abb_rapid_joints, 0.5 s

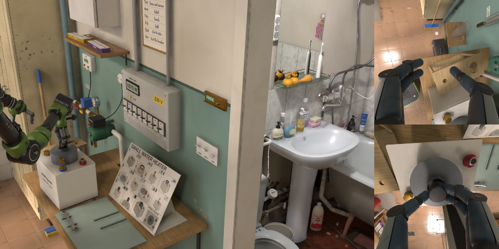R joints -29 24 87 31 -86 130, 551 96 299, 0 -2 -100, -12 -99 2, 27, tips 0 -22 145, 12 22 146, -12 22 146. L joints 34 3 110 38 -73 118, 536 443 297, 31 15 -94, 88 -43 22, 52, tips 0 35 146, 12 -34 147, -12 -34 146. Torso joints 841. Base. Camera -408 -1610 1207, 68 62 -40, 67 -74 1
T_ROB_R: MoveAbsJ [-28.6,24.5,86.6,30.5,-86.3,130.3], vmax, fine, tool0;
T_ROB_R: g_MoveTo 26.6;
T_ROB_R: Set_thumb [0.0,-21.6,144.8];
T_ROB_R: Set_index [11.5,22.2,146.2];
T_ROB_R: Set_middle [-11.5,21.8,146.4];
T_ROB_L: MoveAbsJ [34.1,3.3,110.1,37.6,-72.8,117.9], vmax, fine, tool0;
T_ROB_L: g_MoveTo 51.9;
T_ROB_L: Set_thumb [0.0,35.0,145.8];
T_ROB_L: Set_index [11.5,-34.0,146.6];
T_ROB_L: Set_middle [-11.5,-33.9,146.5];
Set_torso [841.2];
Set_base [0.0,0.0,0.0];

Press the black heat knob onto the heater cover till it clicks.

T_ROB_R: MoveAbsJ [-28.6,24.0,85.4,30.6,-84.9,129.4], vmax, fine, tool0;
T_ROB_R: g_MoveTo 11.6;
T_ROB_R: Set_thumb [0.0,-2.2,137.4];
T_ROB_R: Set_index [11.5,5.5,140.7];
T_ROB_R: Set_middle [-11.5,5.6,140.7];
T_ROB_L: g_MoveTo 52.4;
T_ROB_L: Set_index [11.5,-33.9,146.8];
T_ROB_L: Set_middle [-11.5,-34.0,146.4];
Set_base [-0.1,0.0,0.0];
